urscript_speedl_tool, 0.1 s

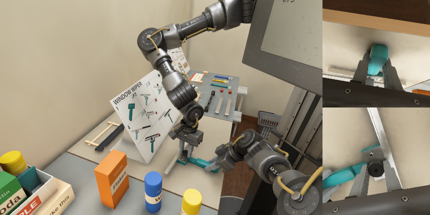R 114 557 577, 0 100 -1, -80 0 61, 28. L 207 576 524, -49 82 28, -49 0 -87, 25. Base. Camera 594, 1 51 86, 100 -2 0

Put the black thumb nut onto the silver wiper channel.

speedl(in_tool([0.005, -0.007, 0.000, 0.00, 0.00, 0.00]), a=5) # right
rq_move(255) # right
speedl(in_tool([0.000, 0.000, 0.000, 0.00, 0.00, 0.00]), a=5) # left
rq_move(252) # left
set_base([0.000, 0.000, 0.00])
